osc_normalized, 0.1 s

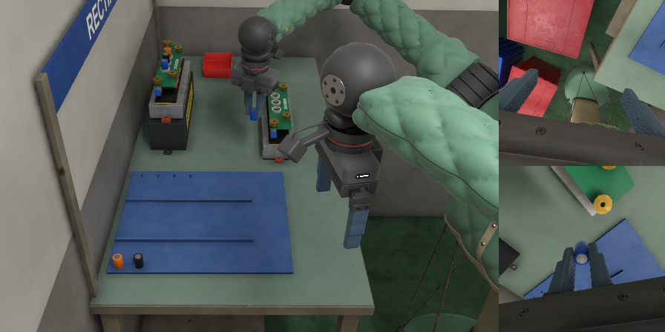R 589 -410 159, 1 0 -100, -77 64 -1, 18. L 606 207 369, 0 0 -100, 0 -100 0, 110. Base. Camera 853 729 876, -17 -77 -61, -98 21 2

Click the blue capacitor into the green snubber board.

[-0.116, -0.115, -0.003, 0.003, 0.004, 0.165, 1.00, 0.000, 0.000, 0.000, 0.000, 0.000, 0.000, -1.00, 0.000, 0.000, 0.000]
